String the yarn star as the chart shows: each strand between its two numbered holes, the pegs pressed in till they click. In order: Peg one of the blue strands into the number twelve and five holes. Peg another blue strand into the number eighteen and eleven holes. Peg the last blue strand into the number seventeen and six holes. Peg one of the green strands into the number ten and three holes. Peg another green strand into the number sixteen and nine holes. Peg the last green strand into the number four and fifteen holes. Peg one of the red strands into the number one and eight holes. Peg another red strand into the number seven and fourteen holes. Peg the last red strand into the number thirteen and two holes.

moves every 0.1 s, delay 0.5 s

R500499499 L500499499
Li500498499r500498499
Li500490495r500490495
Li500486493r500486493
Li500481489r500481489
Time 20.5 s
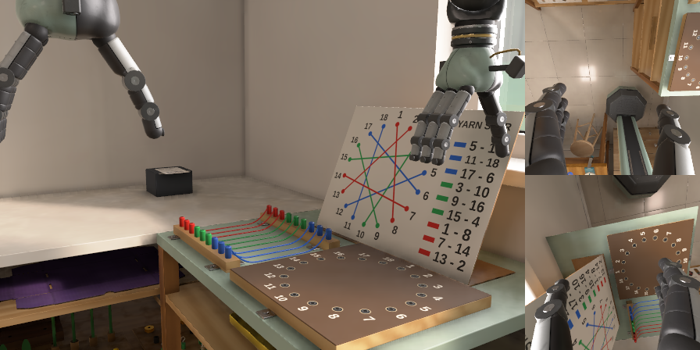C510 R576522427501600499408500460126t500425645i523574647m500574647r477574647e626425378 L454509371500600500592500539126t500576645i523426647m500426647r477426647e441414300

Li500485491r500485491
Li500488492r500488492
Li500491493r500491493
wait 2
Ri500503499r500503499
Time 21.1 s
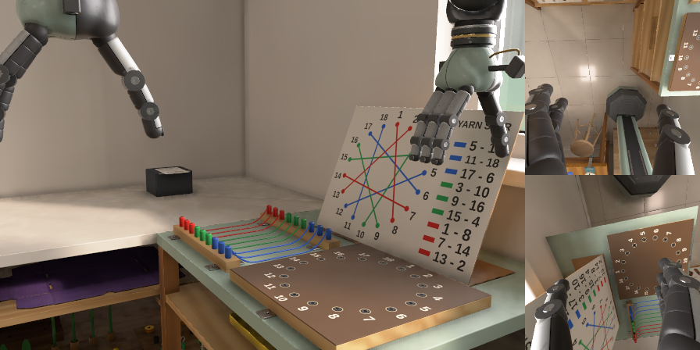C510 R576522427501600499408500460126t500425645i523574647m500574647r477574647e626425378 L454509371500600500592500539126t500576645i523409638m500426647r477409638e441414300

Ri500511495r500511495
Ri500520489r500520489
Ri500519489r500519489
Ri500516489r500516489
Ri500511491r500511491
Ri500507494r500507494
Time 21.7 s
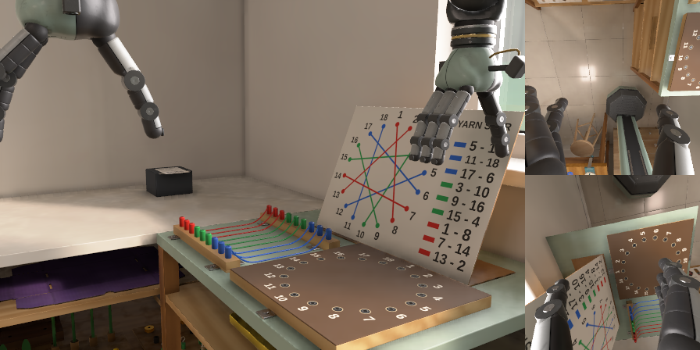C510 R576522427501600499408500460126t500425645i523574647m500574647r477574647e626425378 L454509371500600500592500539126t500576645i523398629m500426647r477398629e441414300

hold
hold
R498499494501499500500t500504500m500496500 L502499498500499500500t500496500m500504500
R495498487501497501500t500507500m500493500 L504500498499497500500t500493500m500507500
R490496479501495501500t500510500m500491500 L507500499499495500500t500490500m500510500
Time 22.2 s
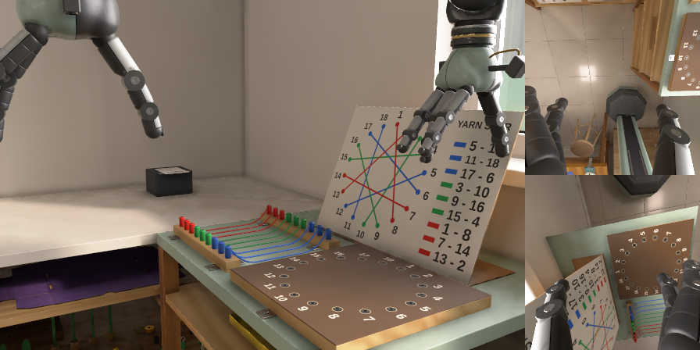C510 R576522427501600499408500460126t500424645i523599632m500574647r477599632e626425378 L454509371500600500592500539126t500576645i523398629m500426647r477398629e441414300

R485496471501493501500t500510500m500490500 L509500499498493500500t500490500m500510500
R480495462502491502500t500509500m500490500 L512500499497490499500t500491500m500510500
R476495455502489503500t500508499m500490499 L514500499497488499500t500492500m500510500
R475494452502488503500t500506499m500489499e500494498 L515500499497488499500t500494500m500511500
R474494451502488503500t500506500m500489500e496493499 L515500500497488499500t500494499m500511500
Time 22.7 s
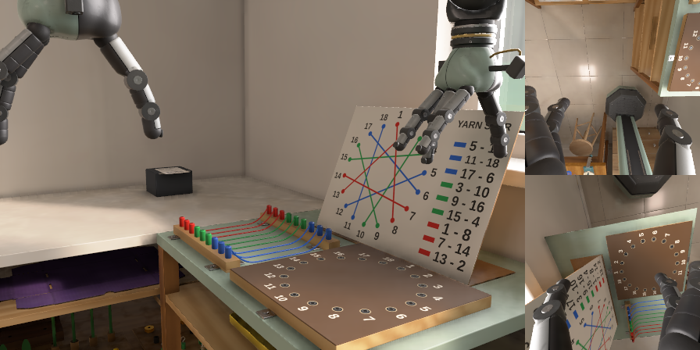C510 R574522425500600500409500458123t500428645i523602629m500569647r477602629e627424378 L454509371500600499591501540124t500572645i523398629m500430647r477398629e441415300

R474494452502488503500t500507500m500489500e493495500 L514500500497487499500t500494499m500511500e512498511
R474495452501488503500t500508500m500489500e489496501 L514501499497487498500t500493499m500511500e512497510
R475495451501488503500t500509500m500489500e486496501 L515500499497488498500t500492500m500511500
R474494452501488503500t500509500m500489500e483495502 L515500500497488498500t500491500m500512500
R474494452501488504500t500509500m500488500e480495502 L515500499497487498500t500491500m500512500e509500508
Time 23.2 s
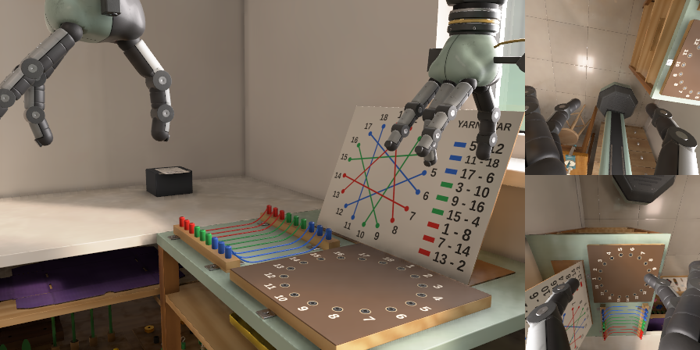C510 R563520404496600504418499442094t500441645i523602629m500553646r477602629e631422376 L461509371502600494582502557094t500559646i523398629m500447647r477398629e444416304

R474495451501488504500t500509500m500488500 L515501499497487498500t500491500m500512500e508499507
R475495451501488503500t500509500m500488500 L515500499498488498500t500491500m500512500
R475495452501488503500t500509500m500495500 L514500499498488497500t500491500m500506500
R474495452500488504500t500510500m500495500 L514501499497487497500t500490500m500506500
R474495453500488504500t500511500m500496500 L514501499498488497500t500489500
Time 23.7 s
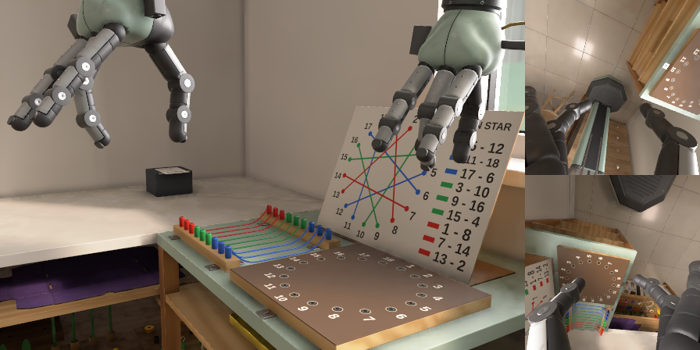C510 R548517379489599506434497425067t500451645i523602629m500537646r477602629e625418376 L469510372506599489566504575068t500549645i523398629m500464647r477398629e448416309

R475494452500488504500t500512499m500497500e465494494 L515500499498488497500t500488500
R475494453500488504500t500506500m500499500e464493492 L515500499498488497500e501504503
R477495457500488503500t500508498i500498502m500487496r500498502e466496492 L514500499498489498500t500492498i500502502m500512496r500502502e503499502
R480496462500490503500t500502500i500501500m500499500r500501500 L512500499499490498500t500498500i500499500m500500499r500499500e501500501
R485497470500493503500t500504500m500502501 L509500499499492498500t500497500m500497500
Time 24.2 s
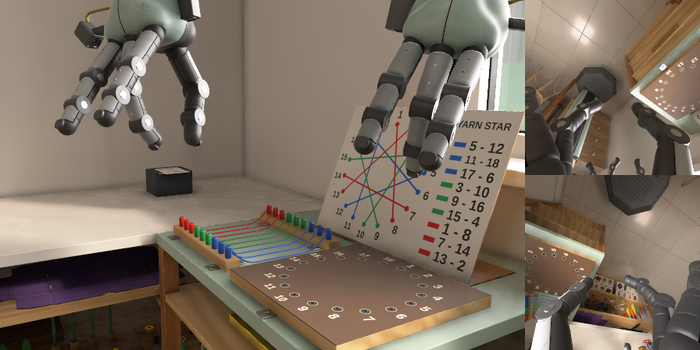C510 R533514353481598504453495412042t500464645i523602629m500523647r477602629e609416376 L477510372514598486546506589041t500537645i523398629m500478647r477398629e449417311

R490497479499495502500t500506499i500499501m500496499r500499501 L507499499499494498500
R495498488499496501500t500513496i500496503m500483493r500496503 L505499499t500497500m500497501
R499499495t500501501i500501499m500503501r500501499 L503499499500499500500
Rt500498501i500503497r500503497 Lt500499500
R501499499i500504496r500504496
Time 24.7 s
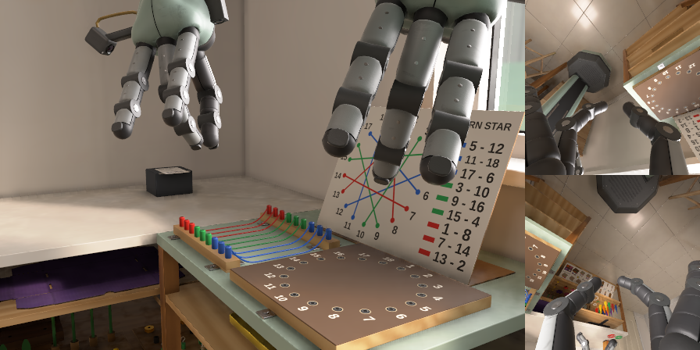C510 R520512329475597500473493404021t500475644i523602630m500514645r477602630e589412372 L485511372521597487526507596021t500524644i523398630m500486645r477398630e449419311

Ri500504496m500505501r500504496
Ri500503498r500503498
Ri500502498r500502498
R502499499i500503497r500503497 L502499499
hold
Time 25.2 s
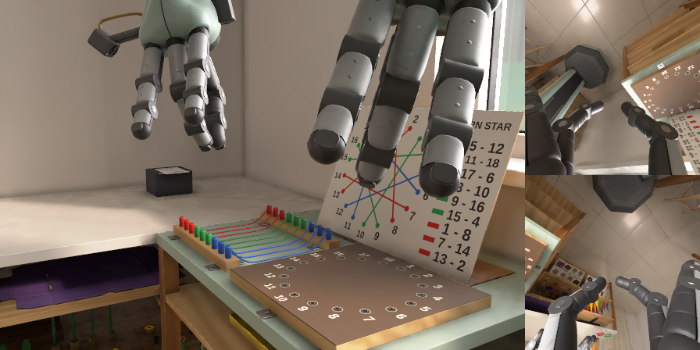C510 R516511323473596498479492403016t500481644i523599632m500515646r477599632e585412370 L487511372524596487521508598024t500522645i523398630m500480646r477398630e448419310

hold
R501499499
hold
hold
B501503497
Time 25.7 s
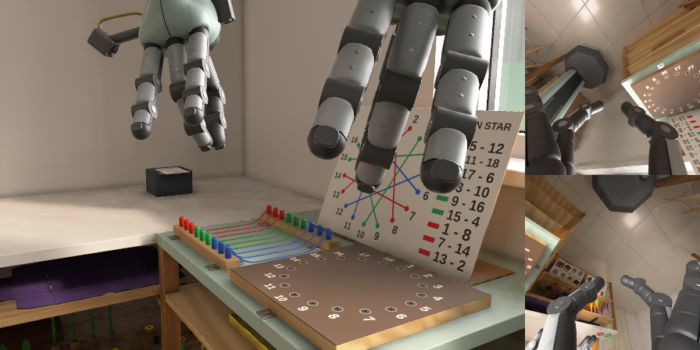C510 R516511322473596498479492403023t500479645i523601631m500520647r477601631e585412370 L487511371524596487521508598024t500522645i523398630m500480646r477398630e448419310

B503507493
B505512489
B507516484
B509520479
B511525475
B512529471
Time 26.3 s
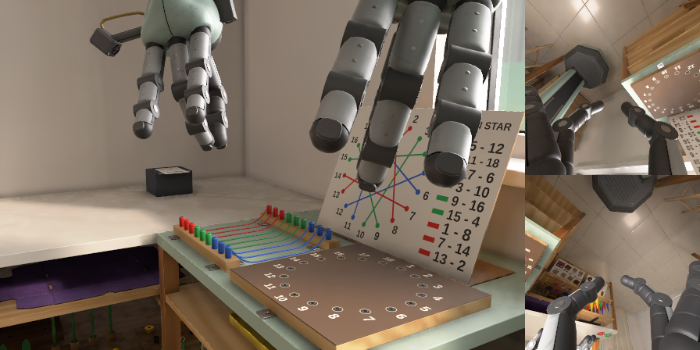C510 R516511323473596498478492403023t500479645i523602629m500520647r477602629e585412370 L487511372523596487521508597024t500522645i523398630m500480646r477398630e448419311

B514533467
L500499498 B516537463
B518541459
B520544455
B522547452
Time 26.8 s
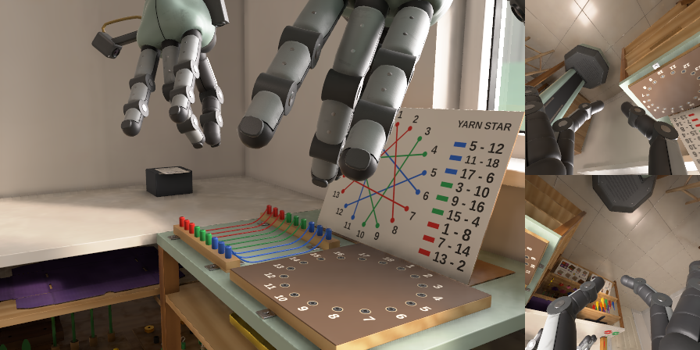C510 R509511327473596500471492405023t500479645i523602629m500520647r477602629e582412369 L484511378522596485529508595024t500522645i523398630m500480646r477398630e441419319

B523550449
B525554446
B526556443
B527558440
B528560439
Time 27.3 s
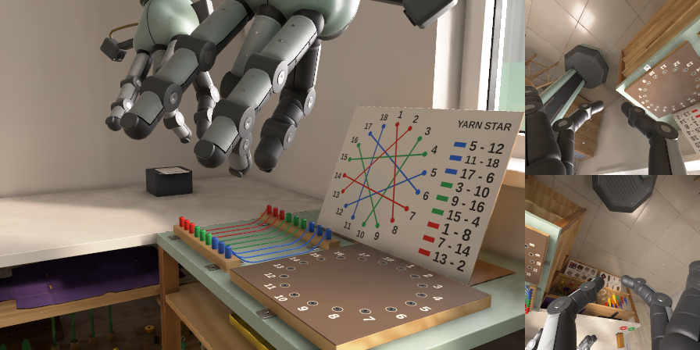C510 R497511335473596504457492410023t500479645i523602629m500520647r477602629e575412366 L480511390520596482543508590024t500522645i523398630m500480646r477398630e429419337

B529562438
B530564434
B531565433
B531565434
B531565433
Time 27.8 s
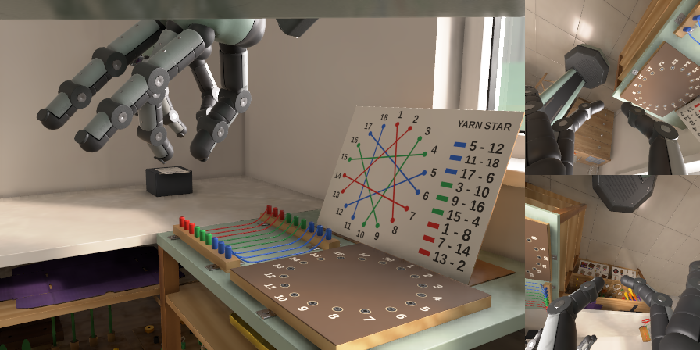C510 R482511351475596510438492422023t500479645i523602629m500520647r477602629e566412364 L477511408516596478562508578024t500522645i523398630m500480646r477398630e416419367

B531566432
B532566432
B532567432
B531566433
B531565434
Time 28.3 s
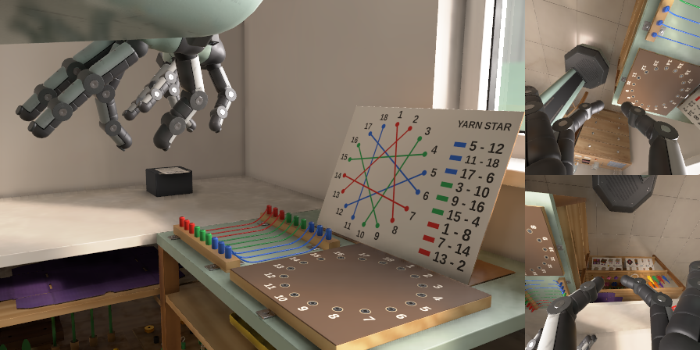C510 R469511373478596516420492440023t500479645i523602629m500520647r477602629e554412364 L478511429510596475579508560024t500522645i523398630m500480646r477398630e410419404

B530563435
B529562437
B528560438
B527558440
B526557443
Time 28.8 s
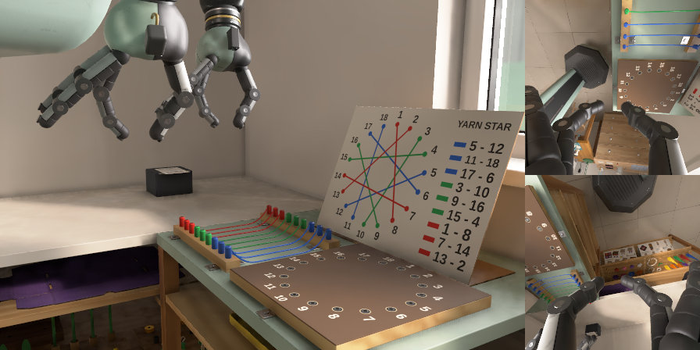C510 R462511398483596521408492463023t500479645i523602629m500520647r477602629e542412368 L486511450503596473592508538024t500522645i523398630m500480646r477398630e413419444

B525555445
B524551448
B522547452
B520545455
B518541458
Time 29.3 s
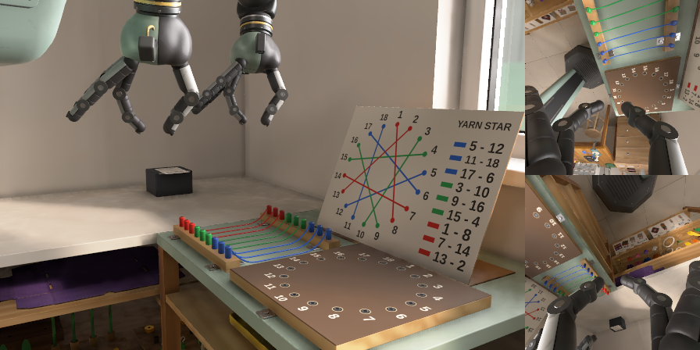C510 R462511421489596524401492486023t500479645i523602629m500520647r477602629e532412373 L498511466496596473599508515024t500522645i523398630m500480646r477398630e425419478

B517538461
R499499499 B515533466
B513530470
B511526474
B509522478
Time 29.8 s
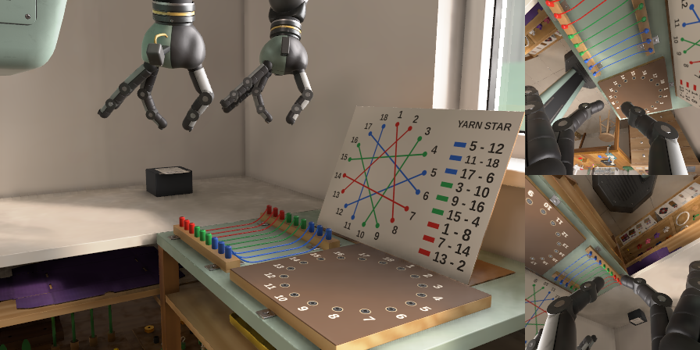C510 R466511440493596526400492504023t500479645i523602629m500520647r477602629e525412380 L509511478491596474600508496024t500522645i523398630m500480646r477398630e441419504

B507517482
B506513487
B504508492
B501504496
hold
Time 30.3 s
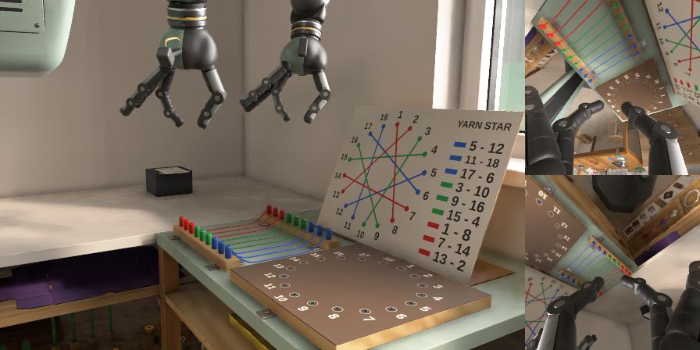C510 R470511452497596527402492516023t500479645i523602629m500520647r477602629e521412385 L518511483488596476598508484024t500522645i523398630m500480646r477398630e454419518

hold
hold
hold
hold
hold
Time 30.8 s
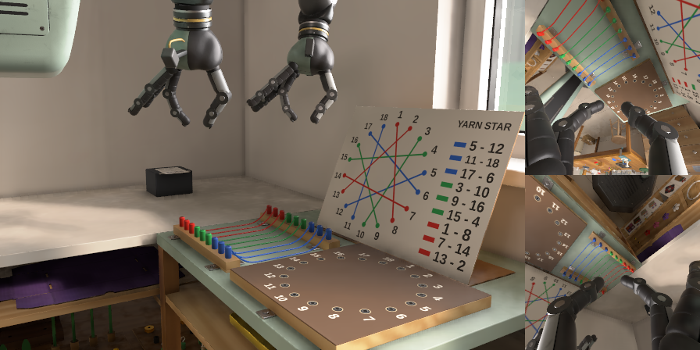C510 R472511455498596527402492520023t500479645i523602629m500520647r477602629e520412386 L520511485488596476598508480024t500522645i523398630m500480646r477398630e459419523

hold
hold
R499500499 L499500499
R499504499e501506499 L499504499e502506498
R499511499e501513499 L499511499e502513498
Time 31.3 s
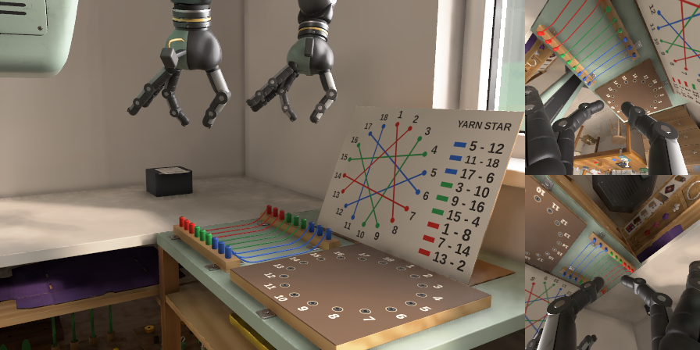C510 R472511454498596527402492520023t500479645i523602629m500520647r477602629e520412387 L520511485488596476598508481024t500522645i523398630m500480646r477398630e458419523

R500517499e501519499 L499517499e502519498
R500522499e502523500 L500521499e503522498
R499524499e502524501 L499524499e503523499
R499521499e501521500 L499521499e502521499
R499519499e501521499 L498519499e502520498
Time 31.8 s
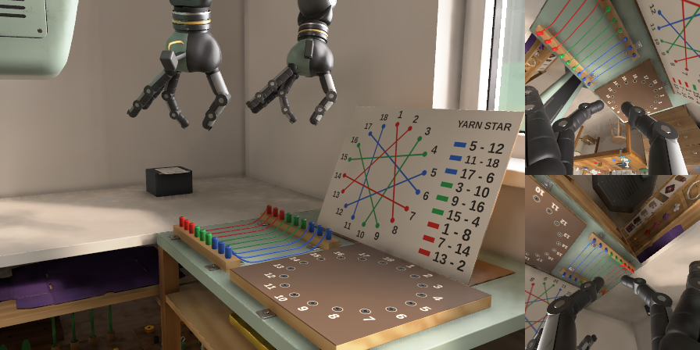C510 R471512454498596527402492520023t500479645i523602629m500520647r477602629e520413387 L520513484488596476598508481024t500522645i523398630m500480646r477398630e458420523

R499518499e501521498 L499518499e502520498
R499519499e501521498 L499518499e502521498
R499519499e501521498 L499519499e502521498
R499520499e501522499 L499520499e502522498
R499521499e501522499 L499520499e502523498
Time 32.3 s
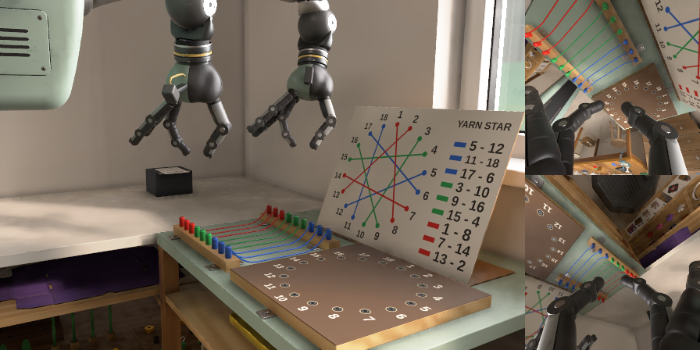C510 R472525454498596527402492520023t500479645i523602629m500520647r477602629e521424387 L520525485488596476598508481024t500522645i523398630m500480646r477398630e459431523

R499522499e501523499 L499521499e502523498
R500521499e501523499 L499521499e502523498
R500519499e501522498 L499520499e502522498
R499515499e500519497 L499516499e501520498
R499510499e500514497 L499509499e501514498
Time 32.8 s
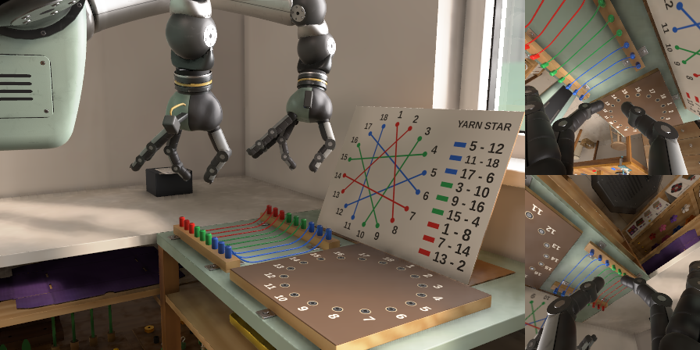C510 R471536454498596527402492520023t500479645i523602629m500520647r477602629e521436387 L520536485488596476598508480024t500522645i523398630m500480646r477398630e459442523

L499502499
hold
hold
hold
hold
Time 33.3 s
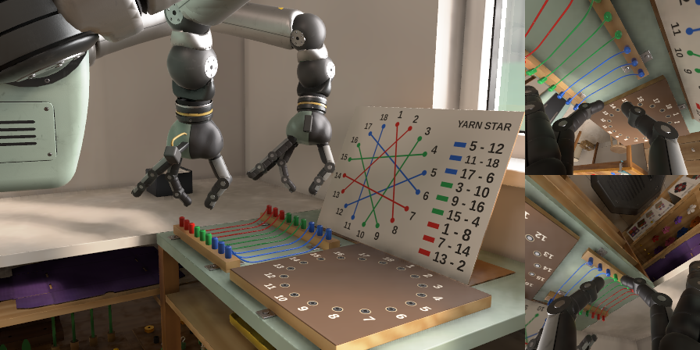C510 R472547454498596527402492520023t500479645i523602629m500520647r477602629e520447387 L520547485488596476598508481024t500522645i523398630m500480646r477398630e459454523

R502503500 L502503500
R505507501 L505507501500499500500
R508511502500501500500 L508511502
R511514502 L511514502500499500500
R511513503 L511514502
R509511502 L509512502500499500500
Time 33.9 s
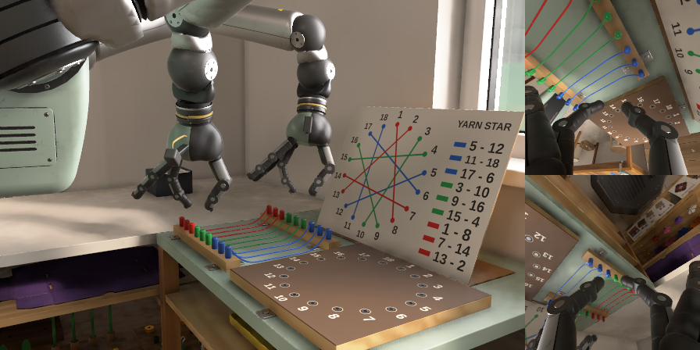C510 R472547454498596527402492520023t500479645i523602629m500520647r477602629e520448386 L520547485488596476598508481024t500522645i523398630m500480646r477398630e458455523

R505507501500501499500 L506507501
R503504500 L503504500500499499500
hold
hold
hold
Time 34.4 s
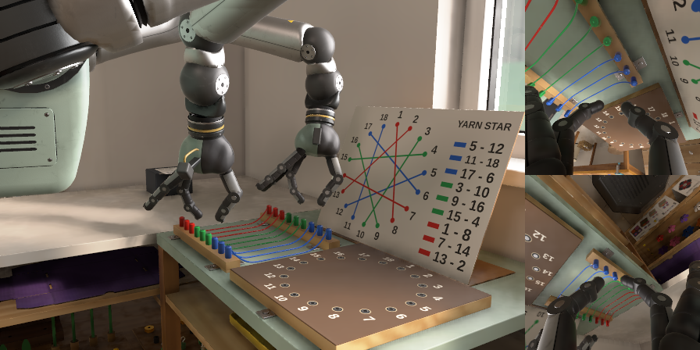C510 R477553456498596527402492521023t500479645i523602629m500520647r477602629e523453386 L525553486487596476598508482024t500522645i523398630m500480646r477398630e463460520

B501500499
L499499500 B506502494
B512505487
B514506484
R501501501 B509504490
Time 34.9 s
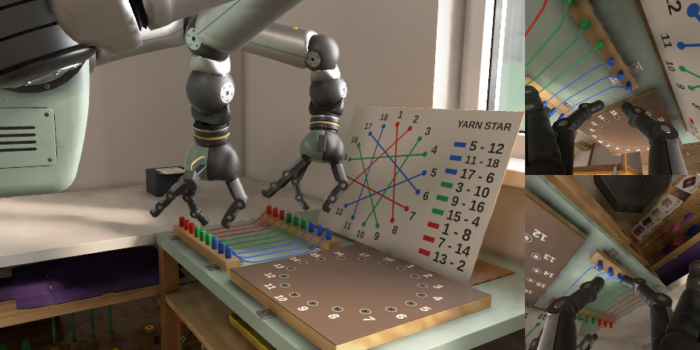C510 R478555457499596527403493522023t500479645i523602629m500520647r477602629e523455387 L527556487488596475598508483024t500522645i523398630m500480646r477398630e464461519

hold
hold
hold
hold
hold
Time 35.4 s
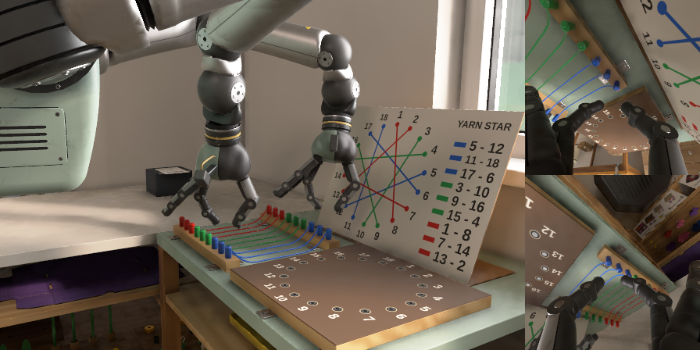C510 R484556458499596526403493525023t500479645i523602629m500520647r477602629e526455386 L534556486487596476598508480024t500522645i523398630m500480646r477398630e471462520

hold
hold
hold
R498501499 L498501498
R498505498 L498505498
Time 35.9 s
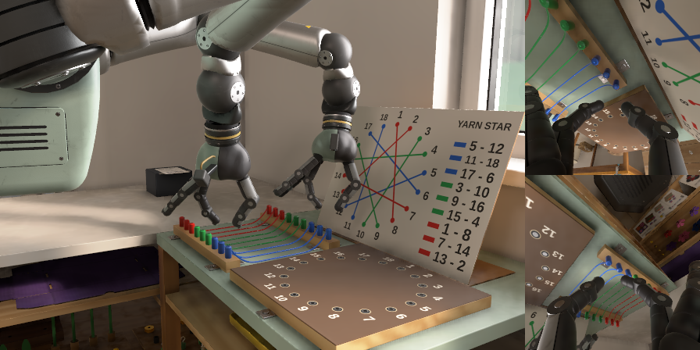C510 R484555457500596527403493525023t500479645i523602629m500520647r477602629e526455386 L533556486488596476598507480024t500522645i523398630m500480646r477398630e472461520

R499510499 L499510499
R499513499 L499513499
R499511499 L499511499
R499507499 L499507499
R499503499 L499503499
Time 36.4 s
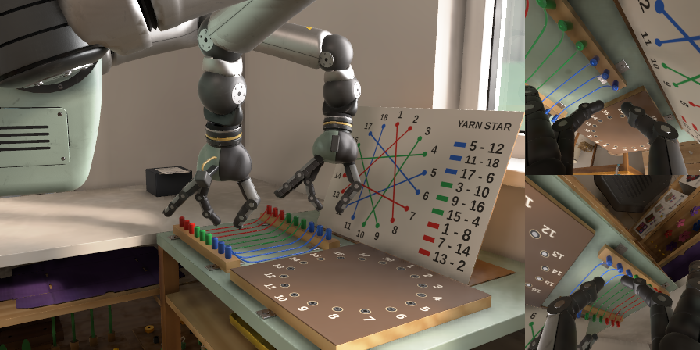C510 R484556457500596527403493525023t500479645i523602629m500520647r477602629e526455386 L534557486488596476598507480024t500522645i523398630m500480646r477398630e472462520

hold
hold
hold
hold
hold
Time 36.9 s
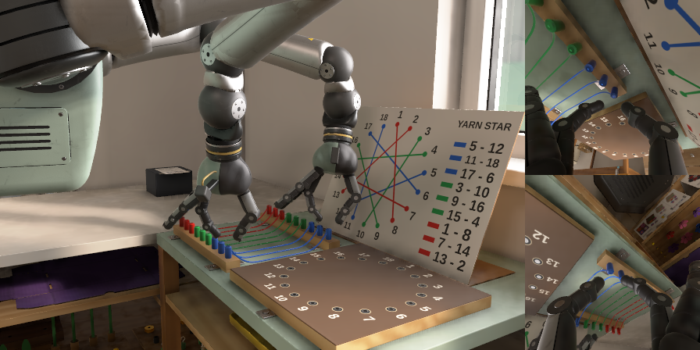C510 R484562457500596526403493525023t500479645i523602629m500520647r477602629e527459388 L534562485488596476598507480024t500522645i523398630m500480646r477398630e473465521

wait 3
R500503500 L499502500
R501507500 L500506500
R501510500 L500509500
R500511499 L499510500
R499509499 L499509500
R499506499 L499506499
R499504499 L499503499
R499502499 L499501499
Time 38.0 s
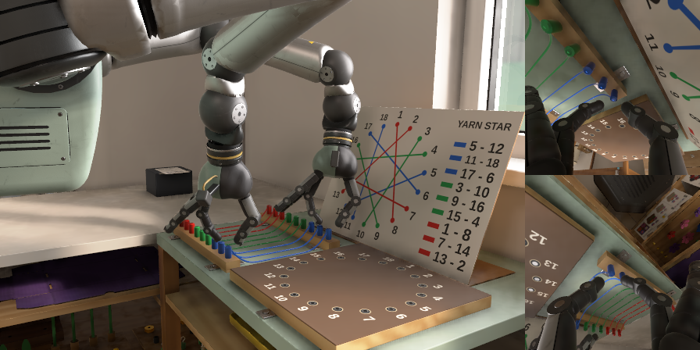C510 R484564457500596527403493525023t500479645i523602629m500520647r477602629e527461388 L534564486488596476598507480024t500522645i523398630m500480646r477398630e473466521

L499500499
hold
hold
hold
hold
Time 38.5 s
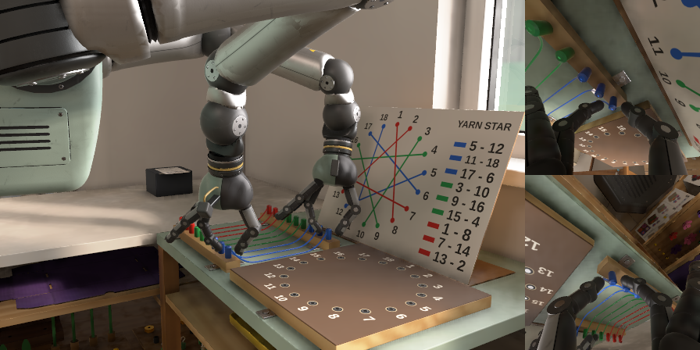C510 R484568457500596527403493525023t500479645i523602629m500520647r477602629e528464389 L534568486488596476598507480024t500522645i523398630m500480646r477398630e474469520

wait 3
Rt500502500m500497500 Lt500497500m500503500
Rt500504500m500495500 Lt500495500m500505500
Rm500495500
Rt500504500m500495500 Lt500495500m500505500
Rt500504500m500495500 Lt500495500m500505500
Rt500504500m500495500 Lt500495500m500505500
Rt500504501m500495500 Lt500495500m500505500
Rt500501499m500496498 Lt500498499m500504498
Rt500504498i500497503m500490495r500497503 Lt500495497i500502501m500510495r500502501
Rt500508496i500494505m500485493r500494505 Lt500491496i500505504m500516493r500505504
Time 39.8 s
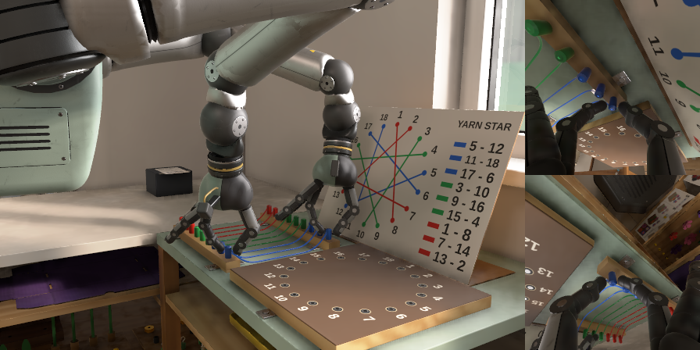C510 R484568457500596527403493525014t500483644i523602629m500515647r477602629e528465389 L534568486488596476598507480015t500517645i523398630m500485647r477398630e474469520

Rt500510496i500494505m500485493r500494505 Lt500489496i500507506m500516493r500507506
Rt500510496i500494505r500494505 Li500506504r500506504
Ri500494505r500494505 Li500504503r500504503
Ri500493505r500493505 Li500503502r500503502
Ri500494504r500494504 Li500505503r500505503
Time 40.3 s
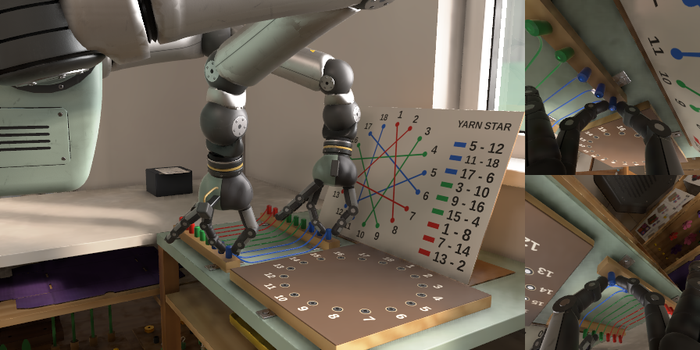C510 R484568457500596527403493525008t500485645i523602630m500511646r477602630e528465389 L534568486488596476598507480008t500514645i523399631m500488646r477399631e474469520

Li500503502r500503502
R499498500i500495503r500495503 L499497499i500504502r500504502
R499496500 L499496499
R499495499i500495503r500495503 L499495499i500503502r500503502
R499494499 L499494499i500504502r500504502
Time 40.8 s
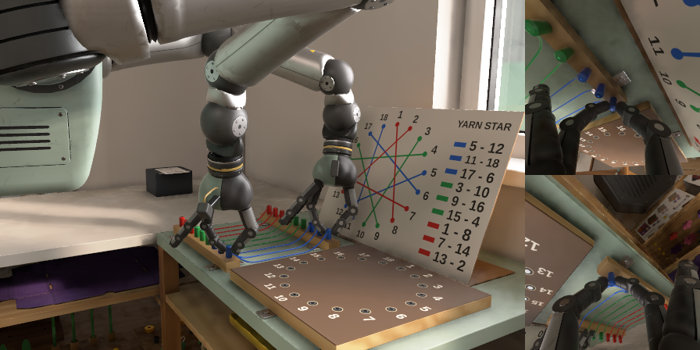C510 R484568457500596527403493525007t500485644i523593638m500510646r477593638e528465389 L534568486488596476598507480007t500513645i523409638m500489646r477409638e474469520

R499494499 L499494499
R499493499 L499492499
R499490499 L499490499i500502501r500502501
R500484498500499500500e498487494 L499484499500499500500
R501477496 L498476500
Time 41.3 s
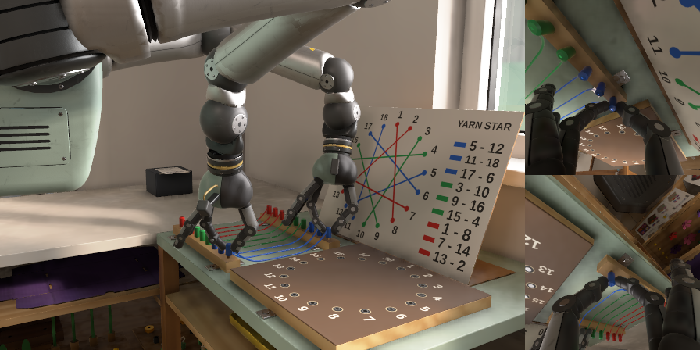C510 R484567458500596527403493525007t500485644i523585642m500510646r477585642e528464389 L534567486488596476598507480007t500513645i523414642m500489646r477414642e474468520

R506473488500497500500 L497472500500496500500
R513474474500494500500 L496474499500491500500
R521480464500491500500 L493481498500487500500
R527488459500489500500e506497438 L491488495500485500500
R531495458500488500500e502502437 L488495494500484501500
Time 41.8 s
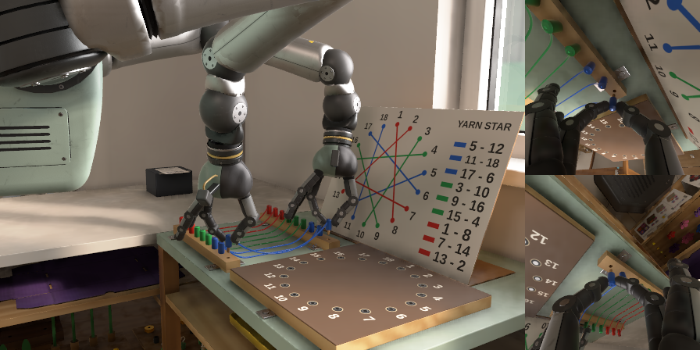C510 R484562457500596527403493525007t500485644i523584643m500510646r477584643e527460387 L534562486488596476598507480007t500513645i523419644m500489646r477419644e473465521

R533498460500488500500e499506438 L486498493500483501500
R535499462499488500500e496508443 L483500490500483500500
R538499465499488500500e493509452 L482499486500483500500
R539500468500487499500e491507460 L481499483500483500500
R540500471500487499500 L480500479500482500500
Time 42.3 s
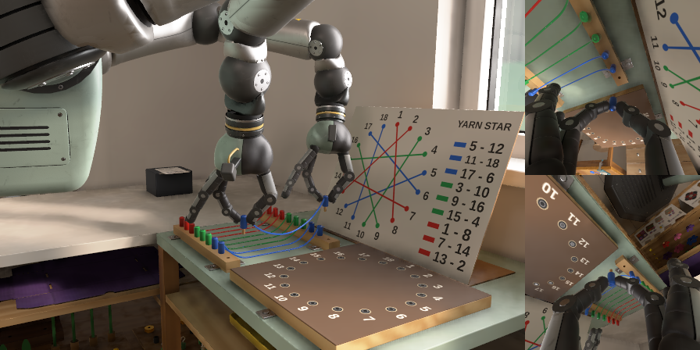C510 R493551443496596527401493512007t500485644i523584643m500510646r477584643e529453364 L531551485493596474600507499007t500513645i523419644m500489646r477420644e466461527

R541499475499487500500 L479500476500482500500
R541499478499487500500 L479499473500482500500
R540499482500487499500 L480500469499482500500
R539499485500487499500 L481500465499483500500e508501493
R537500489500488499500 L483499462500483500500
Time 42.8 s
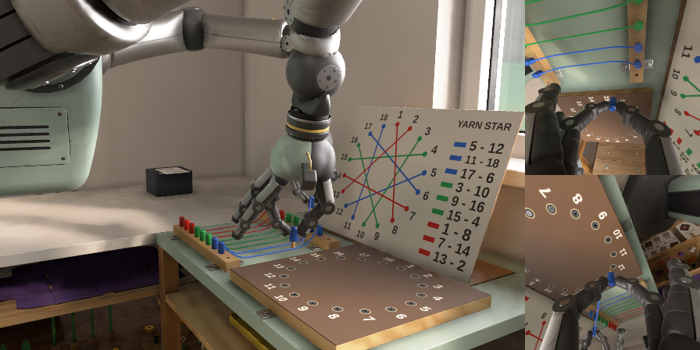C510 R513550422490596525401493488007t500485644i523584643m500510646r477584643e526457334 L523550479501596473595507531007t500513645i523420644m500489646r477420644e458464536

R535500492500488499500e504493516 L485500459500482500500
R531502495499488499500e506494520 L488503458500483501500
R525506499499489499500e507498520 L491506460500485500500
R518511501500491499500 L495511464499487500500
R510514502500493500500 L499514472499491500500
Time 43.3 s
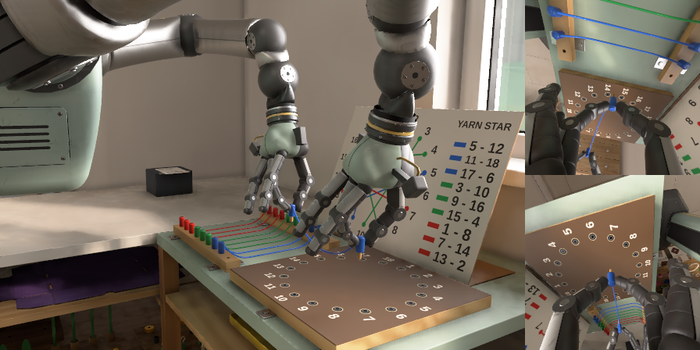C510 R536550411484596522407492464007t500485644i523584643m500510646r477584643e524458327 L512551463511596475579507561007t500513645i523420644m500489646r477420644e458467537

R503515503500496500500 L501515482500494500500
R499514504500498499500 L502515490
R497513502 L502514496
R497511501 L500511499
R498508501 L499508500
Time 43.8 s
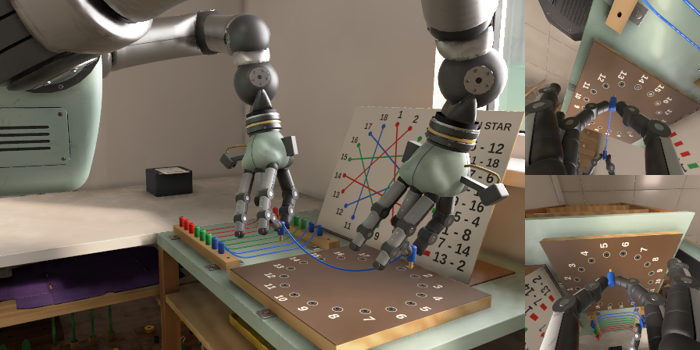C510 R552553408480596518417493445007t500485644i523584643m500510646r477584643e526457336 L507554441517596479557508582007t500513645i523420644m500489646r477420644e471468524

R499504501 L499505500
R498502500 L499503501
R498501500
hold
hold
